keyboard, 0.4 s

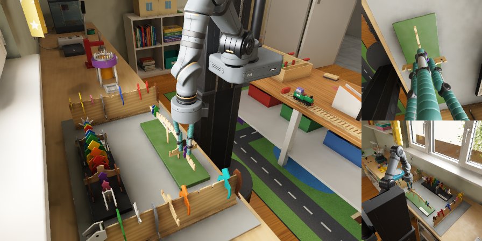R 18 580 684, 0 100 0, -55 0 -83, 24. Base. Camera 710, 0 56 83, 100 0 0

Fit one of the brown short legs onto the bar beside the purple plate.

> d8 r55 s8 e2
